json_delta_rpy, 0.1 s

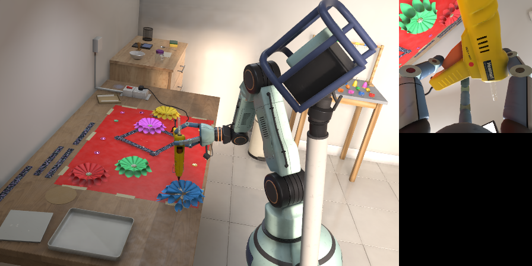R 377 -290 974, 98 13 -16, 9 41 91, 80, tips 0 -53 147, 66 37 147, -14 7 146. Base. Camera 222 1124 1722, 4 -89 -45, -99 -11 13

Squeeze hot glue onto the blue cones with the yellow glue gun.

{"arm": {"position": {"x": -2.2, "y": 6.4, "z": -9.1}, "rotation": {"roll": -1.4, "pitch": -0.9, "yaw": 1.4}, "grip": 0.46}}
